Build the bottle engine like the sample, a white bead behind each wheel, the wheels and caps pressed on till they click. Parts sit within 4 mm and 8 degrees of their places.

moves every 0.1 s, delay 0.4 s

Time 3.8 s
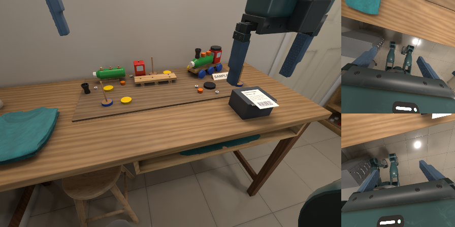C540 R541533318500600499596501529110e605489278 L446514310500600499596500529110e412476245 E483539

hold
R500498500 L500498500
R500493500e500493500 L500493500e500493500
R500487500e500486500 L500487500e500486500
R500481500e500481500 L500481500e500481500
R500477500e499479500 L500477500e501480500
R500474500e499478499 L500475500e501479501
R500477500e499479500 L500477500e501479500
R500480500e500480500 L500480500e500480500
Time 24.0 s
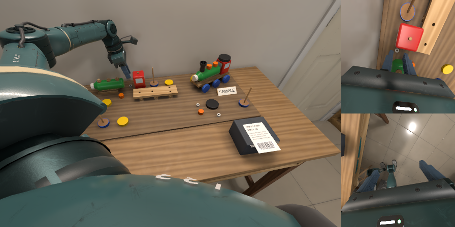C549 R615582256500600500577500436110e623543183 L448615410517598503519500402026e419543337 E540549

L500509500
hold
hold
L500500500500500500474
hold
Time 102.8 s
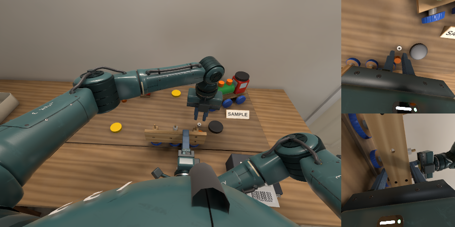C549 R514617327508501600501400500059e572579290 L528620347500600500598500482021e459560319 E510549

hold
L500500500500500500509
hold
hold
hold
L500503500
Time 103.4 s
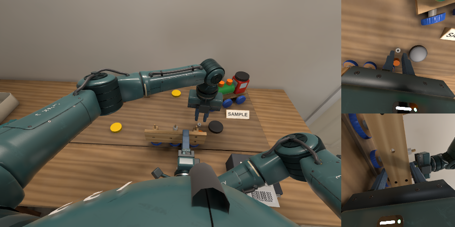C549 R514617327508501600501400500059e572579290 L529621347500600500598500482021e460560319 E510549

L500510500
L501515500
L501518500
L500517500
L500513500
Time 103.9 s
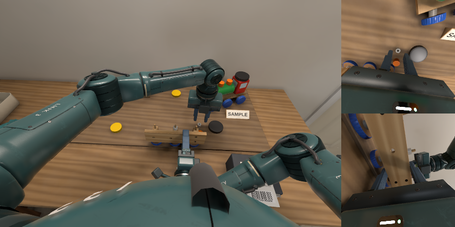C549 R514617327508501600501400500059e572579290 L529622347500600500598500482030e460561319 E510549

L500507501
L500503500
hold
hold
L500500500500500500470
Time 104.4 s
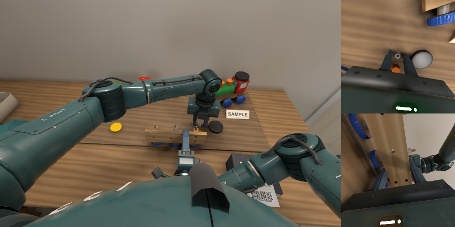C549 R514617327508501600500400500059e572579290 L529630347500600500598500482030e461564317 E510549

hold
hold
hold
hold
hold
L500496500e498495502
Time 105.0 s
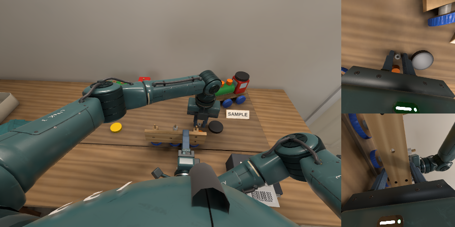C549 R514617327508501600501400500059e572579290 L529631347500600500598500482019e462565317 E510549

L500487500
L499476498
L498464495
L495460488500503500500
L492460479500509500500
